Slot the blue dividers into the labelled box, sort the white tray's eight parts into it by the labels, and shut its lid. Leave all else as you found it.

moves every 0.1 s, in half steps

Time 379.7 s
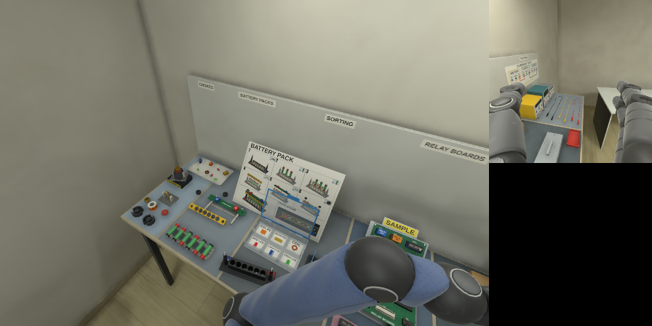C541 R634588258593507463463502407152t500408677i515590678m485590678e501675298

R497496497
B501500503
B503502510
B507504520
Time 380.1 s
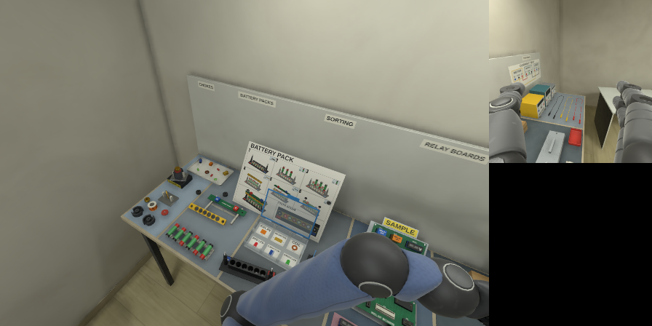C541 R632588262593507465465502406152t500408677i515590678m485590678e499675299

B511506530
B514507540
B517509548
B519511556
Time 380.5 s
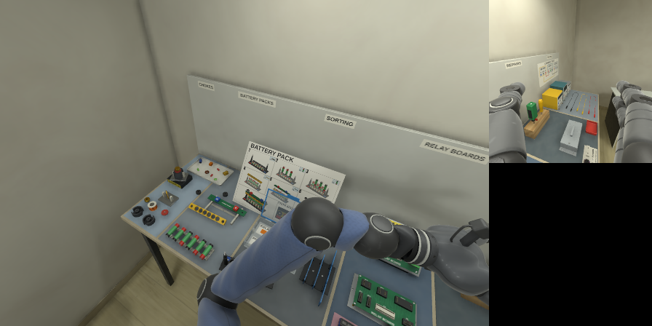C541 R619588288597507475475501403152t500408677i515590678m485590678e482675311

B521513563
R496496496 B524514570
B526515575
B526515578
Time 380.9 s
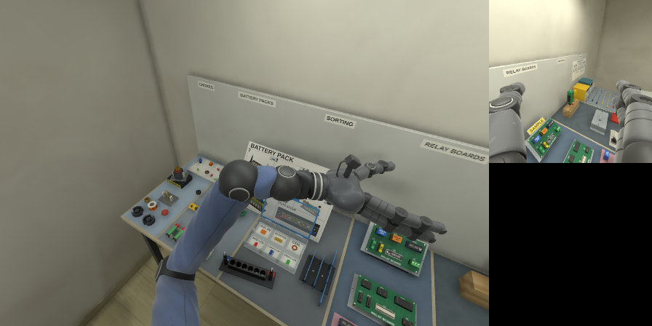C541 R587588333600507496495502400152t500408677i515590678m485590678e448675326

B526516580
B527517581
B528516580
B527515579
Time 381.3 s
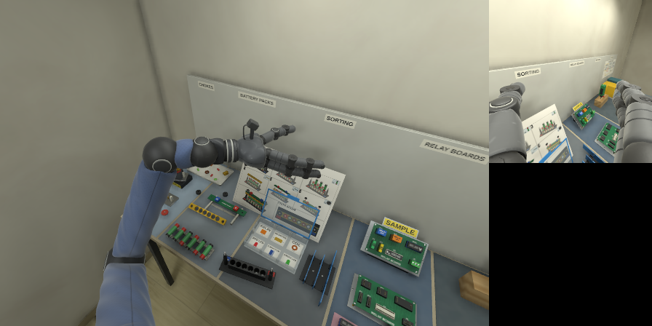C541 R532588379597507522522502403152t500408677i515590678m485590678e405675336

B525515576
B524515571
B522513565
B520511558
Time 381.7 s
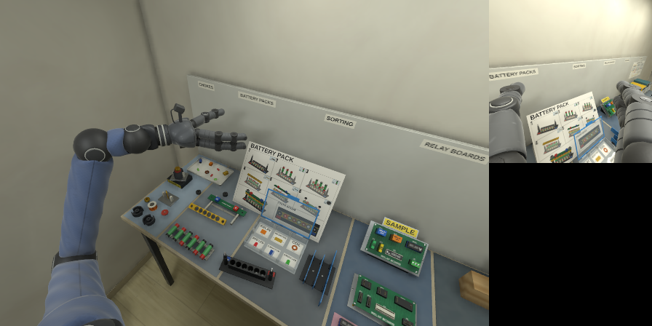C541 R482588404591507542542501409152t500408677i515590678m485590678e366675335

B517510551
B515508542
B511506533
B508504523
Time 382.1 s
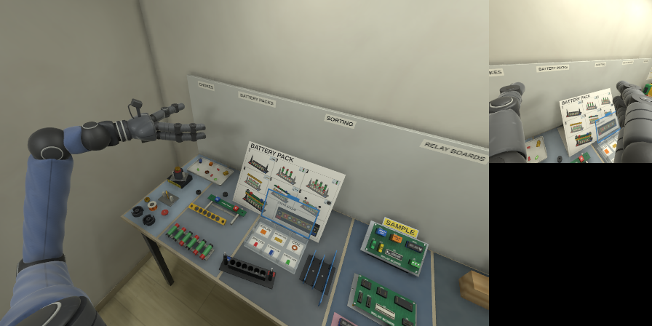C541 R455588412585507552552501414152t500408677i515590678m485590678e343675330

B504503513
hold
hold
hold
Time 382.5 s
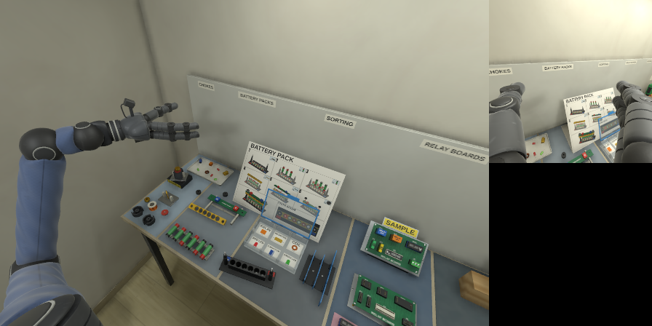C541 R449588413584507554554502416152t500408677i515590678m485590678e339675329

hold
hold
hold
hold
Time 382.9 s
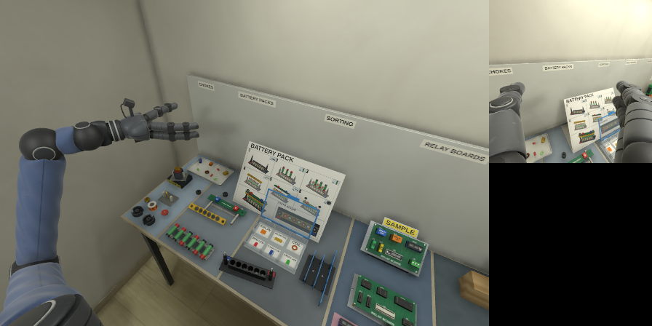C541 R449588414584507554554501416152t500408677i515590678m485590678e339675329

R510516510500500514500t500503500i500497500m500497500
R519540524500500531500t500512500i500489500m500489500
R523556534502502547500i500488500m500488500
R523566537503504557500t500510499i500490499m500490499
